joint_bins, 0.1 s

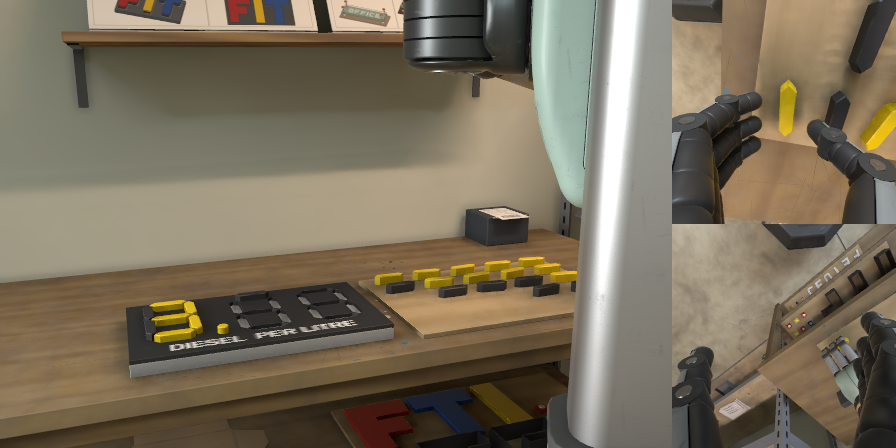R joints 129 35 -113 132 -70 24 94, 397 -146 277, 0 0 -100, 0 100 0, 126, tips 0 -75 145, 23 74 147, 0 74 147, -23 74 147. L joints 89 3 -111 72 -71 5 23, 556 -2 57, 0 2 -100, 73 68 1, 40, tips 0 30 145, 23 -28 147, 0 -28 147, -23 -28 147. Torso joints 783. Base. Camera -683 145 425, 93 28 -23, 29 -96 -1

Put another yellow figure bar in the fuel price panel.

128 128 128 128 128 128 128 255 128 128 128 128 128 128 128 128 128 128 128 128 128 128 128 127 128 128 128 81 128 127 128 128 129 128 128 129 128 128 129 128 128 128 128 128
